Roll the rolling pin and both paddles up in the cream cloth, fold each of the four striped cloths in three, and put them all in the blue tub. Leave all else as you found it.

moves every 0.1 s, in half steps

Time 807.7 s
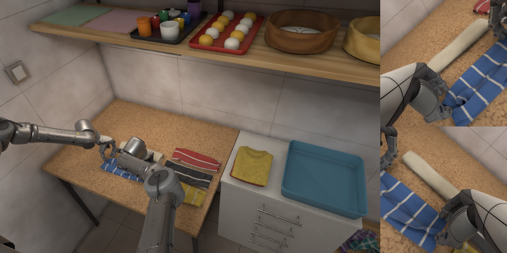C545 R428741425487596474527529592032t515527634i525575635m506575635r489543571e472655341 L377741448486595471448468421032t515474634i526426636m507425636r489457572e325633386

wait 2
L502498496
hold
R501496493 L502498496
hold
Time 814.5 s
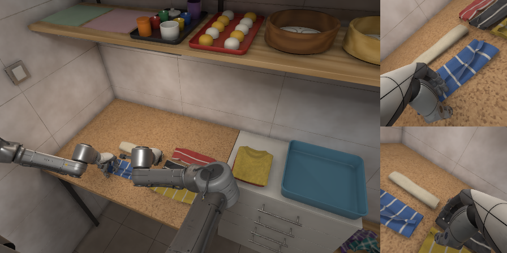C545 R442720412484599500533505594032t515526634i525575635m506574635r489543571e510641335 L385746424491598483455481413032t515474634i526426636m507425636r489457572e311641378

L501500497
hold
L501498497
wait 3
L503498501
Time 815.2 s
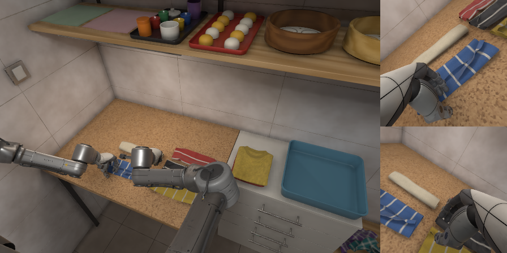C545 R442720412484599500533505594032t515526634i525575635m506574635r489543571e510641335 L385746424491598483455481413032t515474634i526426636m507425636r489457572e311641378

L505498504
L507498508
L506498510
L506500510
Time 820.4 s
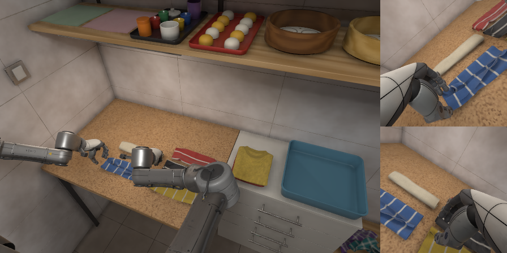C545 R443719412484599500533505594032t515526634i525575635m506574635r489543571e511641334 L374729434495600493450491414033t515474634i526425635m507425635r489457572e301630372

R521490488 L529498490515496494500e499530498
R526488485 L535498489518496492500e498534497
R528488484 L541500488519496489500
R529488486 L545502486519494489500
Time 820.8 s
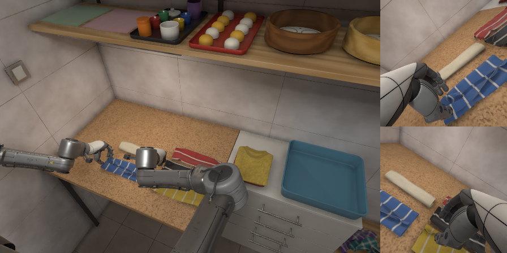C545 R448717409484599501533505594032t515526634i525575635m506574635r489543571e515640332 L382729433502600505453505412033t515474634i526425635m507425635r489457572e300637371

R528490484 L547504485519494489500
R526488485 L547502485519496489500
R523490487500498500500 L547502485517496490500
R519490489 L544504484516496491500
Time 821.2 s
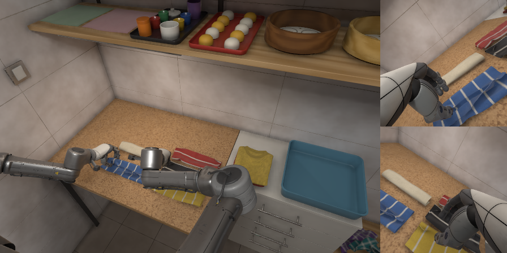C545 R453716407484599501532505595032t515526634i525575635m506574635r489543571e520638329 L390730431507598516456518412033t515474634i526425635m507425635r489457572e301648370

R517492490e510492494 L542504485512496493500
R516492491e509490495 L544504484510498494500
R511494491e505494497 L544506484507498496500
R508496493e503496498 L543508483505498497500
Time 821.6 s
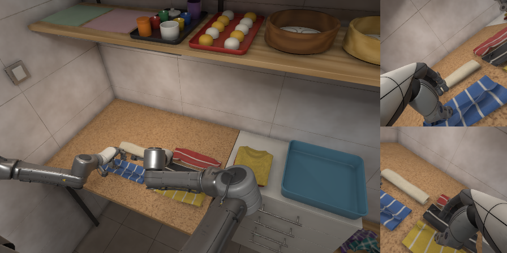C545 R456714406484599500532505595032t515526634i525575635m506574635r489543571e523637328 L400732429511596524460527412033t515474634i526425635m507425635r489457572e305656370

L543506483
L545508482
R501498497 L546512481e538526515
L544518480e537526513
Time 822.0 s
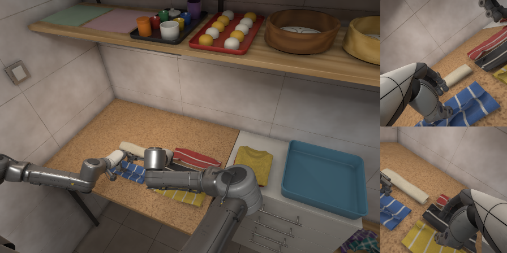C545 R456714406484599500532505595032t515526634i525575635m506574635r489543571e523636328 L410734425512596525460527413033t515474634i526425635m507425635r489457572e311662372

L540520482e535528510
L532524484e531530506
L524526489
L515530494
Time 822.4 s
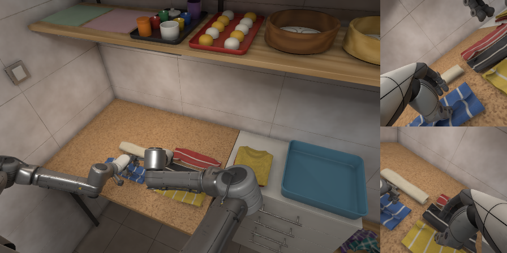C545 R456714406484599500532505595032t515526634i525575635m506574635r489543571e523636328 L416740423512596525460527413033t515474634i526425635m507425635r489457572e317668374

L510526497
L503522498
hold
L501504497
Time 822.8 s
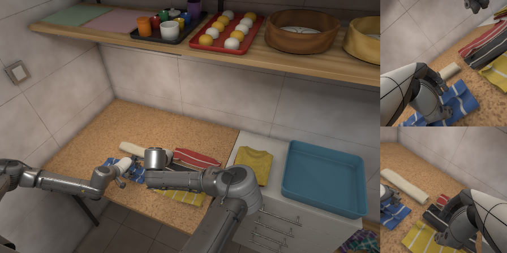C545 R456714406484599500532505595032t515526634i525575635m506574635r489543571e523636328 L416744423512596525460527413033t515474634i526425635m507425635r489457572e318672373

L501498497
hold
hold
L502498503
L505498509
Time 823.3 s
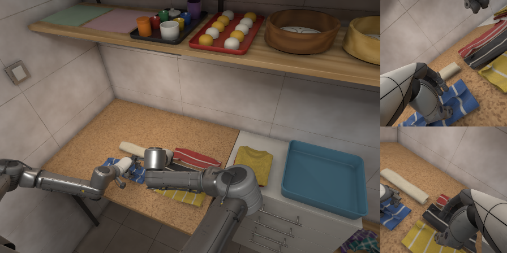C545 R456714406484599500532505595032t515526634i525575635m506574635r489543571e523636328 L416744423512596525460527413033t515474634i526425635m507425635r489457572e318672373

L505496513501500502500
L504496516
L503498517
L500498516
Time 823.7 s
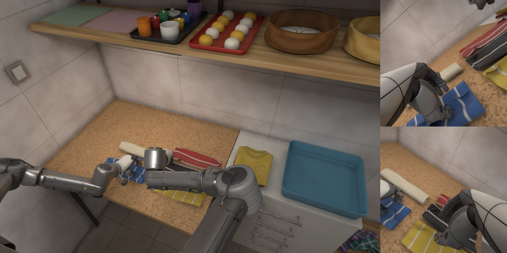C545 R456714406484599500532505595032t515526634i525575635m506574635r489543571e523636328 L417744426511596525460527413033t515474634i526425635m507425635r489457572e320671374

L493498516
L488498516e500490504
L483498514
L483496514
